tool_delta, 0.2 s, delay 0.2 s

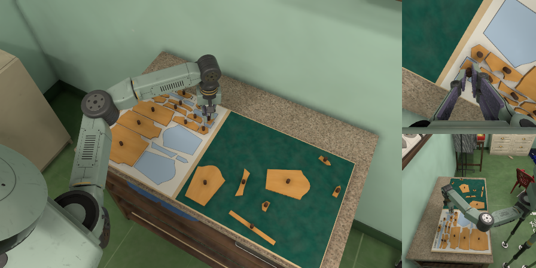R 12 983 732, 0 100 0, -100 0 -7, 11. Base. Camera 1042, -1 84 55, 100 2 0

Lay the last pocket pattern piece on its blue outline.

R501500520500500499489 B500500500
